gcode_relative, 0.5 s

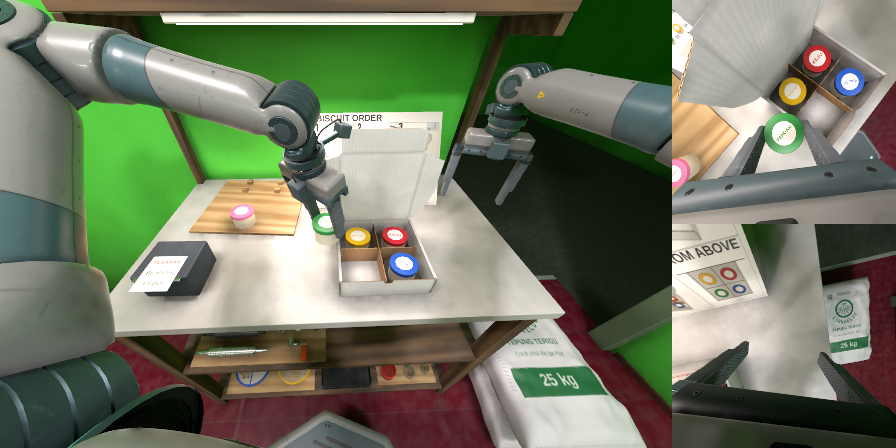R 737 -164 947, 0 0 -100, 0 -100 0, 128. L 498 167 949, 24 -10 -97, -42 -91 -1, 67. Base. Camera 135 27 1294, 71 23 -66, 31 -95 0

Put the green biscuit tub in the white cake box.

T1 G91 G1 X0.3 Y-1.6 Z-0.5
T2 G91 G1 X-16.8 Y-71.8 Z-14.0 A0.0 B0.0 C0.0 S60.8
